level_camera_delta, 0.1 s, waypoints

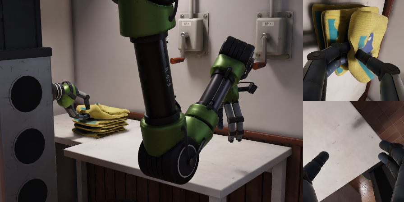R 209 308 1202, 6 100 7, 22 6 -97, 89, tips 0 -54 145, 12 53 147, -12 53 147. L -247 342 1624, 52 67 53, 47 -74 48, 2, tips 0 9 143, 12 -9 145, -12 -11 145. Base. Camera 431, 0 18 98, 100 1 0

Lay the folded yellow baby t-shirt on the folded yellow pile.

R500500500499501500501t500500500i500500500m500500500 L496503495500500500498t500492497i500505498m500507497 B500500500
